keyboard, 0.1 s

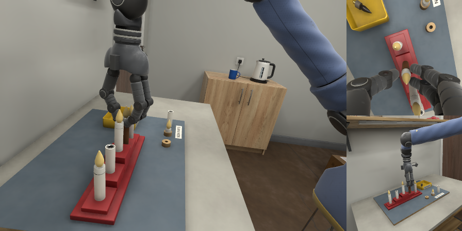R -100 216 486, 0 100 -1, 91 0 -42, 21, tips 0 -22 177, 15 21 178, -15 21 178. Camera 1198, 5 38 92, 99 -12 0

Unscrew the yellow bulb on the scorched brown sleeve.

> d1 w1 e10 x11
